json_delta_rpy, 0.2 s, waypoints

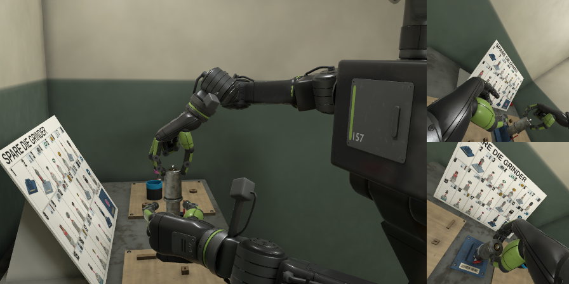R 436 -267 158, -1 0 -100, 96 -29 -1, 32, tips 15 23 124, 24 70 125, 6 70 125, -10 43 56, -22 42 51. L 499 -26 162, -18 -98 0, -98 18 0, 25, tips 15 -19 124, 15 -74 125, 7 -43 74, -10 -40 66, -21 -39 59. Base. Camera 651 616 415, -33 -92 -20, -94 33 2

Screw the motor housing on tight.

{"right": {"position": {"x": 0.8, "y": 0.1, "z": -0.2}, "rotation": {"roll": -0.4, "pitch": -0.1, "yaw": -7.5}, "grip": 0.20, "thumb": {"thumb_x": 0.0, "thumb_y": 0.4, "thumb_z": 0.0}, "index": {"index_x": 0.0, "index_y": 0.5, "index_z": 0.0}, "middle": {"middle_x": 0.0, "middle_y": 0.5, "middle_z": 0.0}, "ring": {"ring_x": -0.5, "ring_y": -0.6, "ring_z": 0.4}, "little": {"little_x": 0.6, "little_y": -0.7, "little_z": 0.3}}, "left": {"position": {"x": 0.4, "y": 0.7, "z": -0.2}, "grip": 0.25, "thumb": {"thumb_x": -0.1, "thumb_y": 0.7, "thumb_z": 0.0}, "index": {"index_x": 0.1, "index_y": -0.6, "index_z": 0.2}, "middle": {"middle_x": 0.0, "middle_y": 0.0, "middle_z": 0.1}, "ring": {"ring_x": -0.1, "ring_y": 0.1, "ring_z": 0.0}, "little": {"little_x": 0.3, "little_y": 0.0, "little_z": 0.0}}}
